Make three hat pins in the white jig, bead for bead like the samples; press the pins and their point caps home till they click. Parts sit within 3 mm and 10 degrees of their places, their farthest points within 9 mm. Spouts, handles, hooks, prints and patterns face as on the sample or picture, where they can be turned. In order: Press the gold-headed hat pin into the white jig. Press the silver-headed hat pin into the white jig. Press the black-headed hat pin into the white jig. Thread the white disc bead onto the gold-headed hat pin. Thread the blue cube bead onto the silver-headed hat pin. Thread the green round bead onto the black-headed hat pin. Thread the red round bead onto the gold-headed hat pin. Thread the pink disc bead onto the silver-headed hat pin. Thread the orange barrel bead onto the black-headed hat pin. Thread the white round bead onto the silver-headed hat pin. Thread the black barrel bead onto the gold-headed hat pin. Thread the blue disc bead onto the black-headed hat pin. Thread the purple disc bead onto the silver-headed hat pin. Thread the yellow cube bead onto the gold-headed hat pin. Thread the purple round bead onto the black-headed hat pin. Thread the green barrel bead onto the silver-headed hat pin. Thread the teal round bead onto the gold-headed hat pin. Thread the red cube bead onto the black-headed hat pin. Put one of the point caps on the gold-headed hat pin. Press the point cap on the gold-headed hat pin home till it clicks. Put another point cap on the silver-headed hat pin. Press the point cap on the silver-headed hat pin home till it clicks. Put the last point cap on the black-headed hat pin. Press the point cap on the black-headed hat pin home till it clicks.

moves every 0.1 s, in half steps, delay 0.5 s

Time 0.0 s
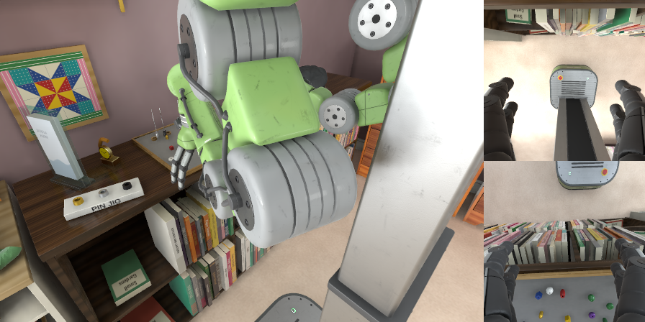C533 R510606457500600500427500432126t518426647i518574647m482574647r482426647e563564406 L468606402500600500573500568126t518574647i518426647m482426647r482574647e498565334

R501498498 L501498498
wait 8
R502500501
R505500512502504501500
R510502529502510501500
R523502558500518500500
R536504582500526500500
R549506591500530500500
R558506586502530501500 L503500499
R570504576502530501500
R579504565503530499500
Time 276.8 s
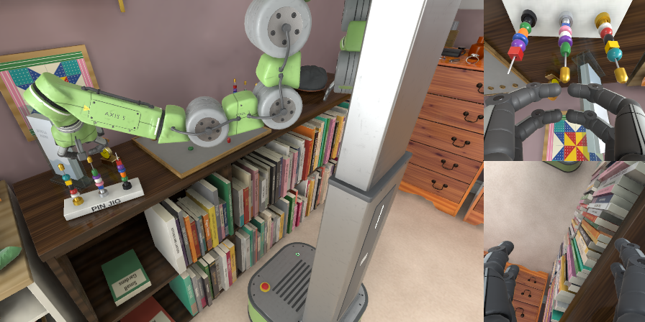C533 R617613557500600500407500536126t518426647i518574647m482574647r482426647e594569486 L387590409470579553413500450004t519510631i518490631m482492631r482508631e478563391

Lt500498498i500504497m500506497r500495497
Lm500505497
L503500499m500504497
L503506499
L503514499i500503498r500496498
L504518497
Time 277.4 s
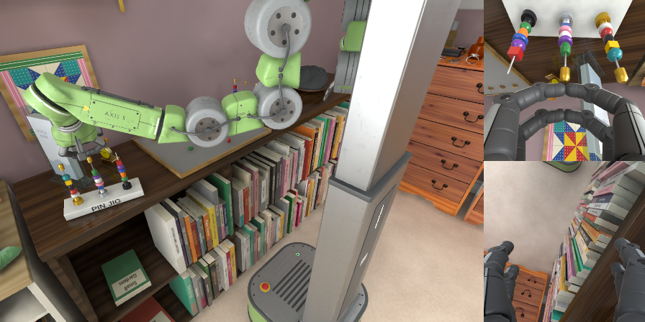C533 R617613557500600500407500536126t518426647i518574647m482574647r482426647e594569486 L387590409470579553413500450000t519507630i518495630m482495631r482506631e478563391

L504526497t500492495i500514491m500515490r500485490
L503532499t500485489i500523482m500525479r500475479
L501536498t500481486i500528476m500529472r500471472
L501536498m500530473r500470474
Li500529477m500529474
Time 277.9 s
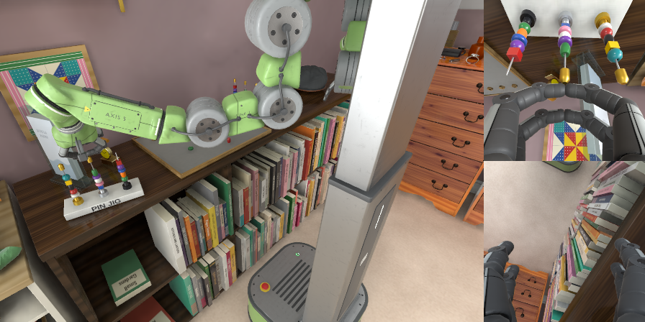C533 R617613557500600500407500536126t518426647i518574647m482574647r482426647e594569486 L387591409469579553413500450000t519507629i518494630m482494631r482506631e479563391

Lr500471475
L501534498
L501520498
L501506498t500482488i500528478
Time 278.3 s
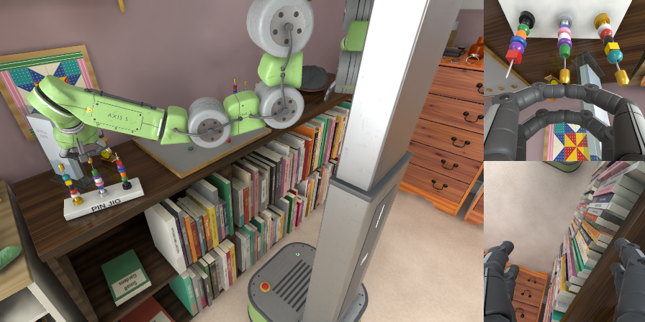C533 R617614557500600500407500536126t518426647i518574647m482574647r482426647e594569486 L387591409468579553413498450000t519506628i518494628m482495630r482505630e479564391

L500498500t500487492i500521485m500522482r500479483
L501492498t500499498i500505495m500505494r500495494
L503492499t500508501i500493500m500492500r500508500
Lt500508502i500491501m500491501r500510501
Lt500507502
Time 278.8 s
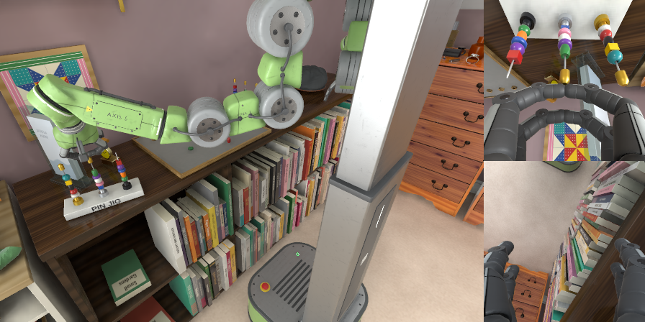C533 R617614558500600500407500536126t518426647i518574647m482574647r482426647e594569486 L387591409469579552413499450000t519506628i518494629m482495630r482505630e478564391

Lt499503501m500495501r500505501
hold
Lt500503500i500497500m500497500r500503500
Li500497500
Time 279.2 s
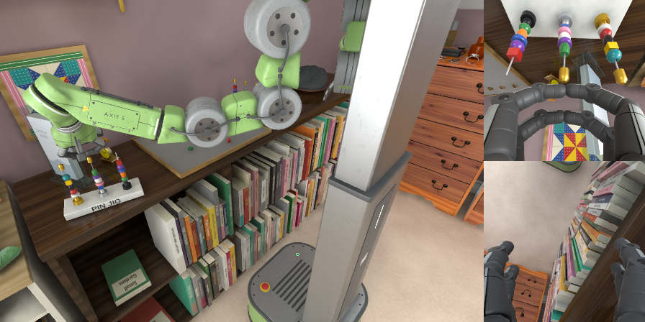C533 R616613557501600500407500536126t518426647i518574647m482574647r482426647e594569486 L387590409470579553413500450001t519510629i518493629m482492629r482508629e478563391

Lt500502500m500498500
hold
L504508497
L503518499
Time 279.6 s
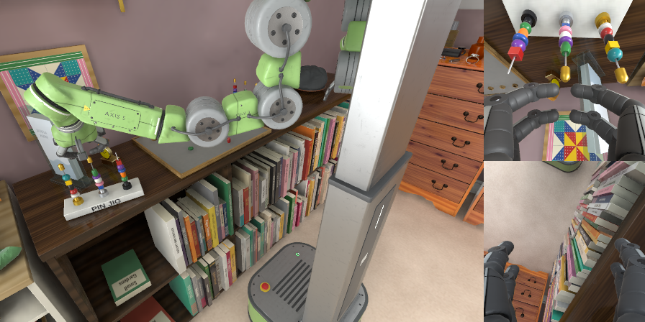C533 R617613557500600500407500536126t518426647i518574647m482574647r482426647e594569486 L387590409470579553413500450013t518515631i518486630m482485631r482515630e478563391

L503524499
L503522499
hold
L504504497
hold
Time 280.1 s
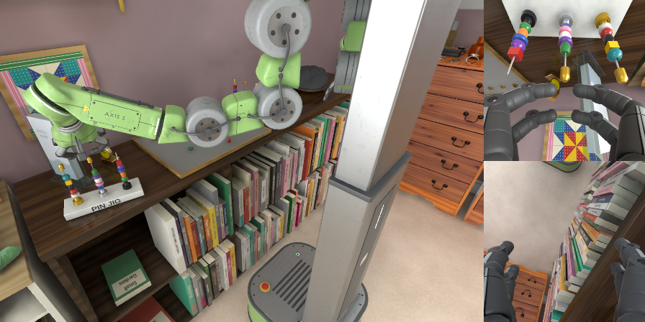C533 R617613557500600500407500536126t518426647i518574647m482574647r482426647e594569486 L387591409469579553413500450017t518517631i518483630m482484631r482517630e479563391

L503500499t500494500i500505500m500505500r500495500
hold
Li500505500m500505500r500495500
Lt500501500i500505500m500505500r500495500
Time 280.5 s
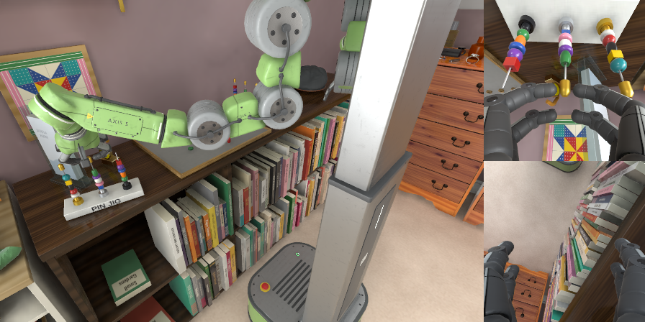C533 R616613557500600500407500536126t518426647i518574647m482574647r482426647e594569486 L387595409470579553413500450018t518517631i518483630m482483631r482517630e479565391

Li500500499m500505500r500495500
Lm500505500r500495500
Li500499500m500505500r500495500
Lt500498499i500502499m500501499r500499499
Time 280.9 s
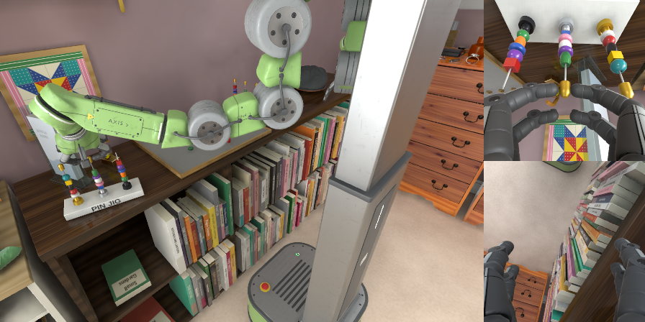C533 R617613557500600500407500536126t518426647i518574647m482574647r482426647e594569486 L387595409469579553413500450011t518513631i518486631m482486631r482514631e479565391

Lt500495498i500507498m500505497r500496497
Lt500493496i500511495m500509494r500492494
L503496499t500493496i500511494m500510494r500491494
L503494499t500493496i500511494r500491495
